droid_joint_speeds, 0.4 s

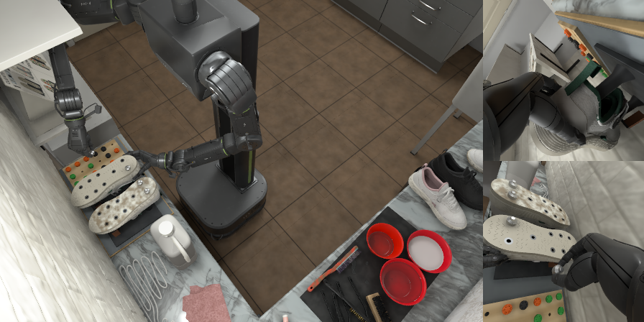R joints 83 49 -114 110 59 -30 26, 465 -113 221, -3 0 -100, 62 78 -2, 7, tips 13 25 104, 14 51 105, 5 38 53, -8 35 47, -18 35 43. L joints -16 5 -32 82 -16 28 -83, 390 -30 125, 100 -4 7, 4 100 0, 66, tips 13 7 104, 18 -69 106, 4 -73 106, -10 -75 103, -22 -71 92. Torso joints 862. Base. Camera 463 710 1271, -32 -37 -87, -76 65 0

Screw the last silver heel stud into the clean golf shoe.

[0.15, -0.26, -0.22, 0.04, 0.47, 0.16, -0.63, 1.00, 0.000, 0.000, 0.000, 0.000, 0.000, 0.000, 0.000, 0.000, 0.000, 0.000, 0.000, 0.000, 0.000, 0.000, 0.000, 0.00, 0.00, 0.00, 0.01, 0.00, -0.01, 0.00, 0.37, 0.003, 0.001, 0.000, 0.000, 0.000, 0.000, 0.000, 0.000, 0.000, 0.000, 0.000, 0.000, 0.000, -0.002, -0.001, -0.002, 0.000, 0.000, 0.000]
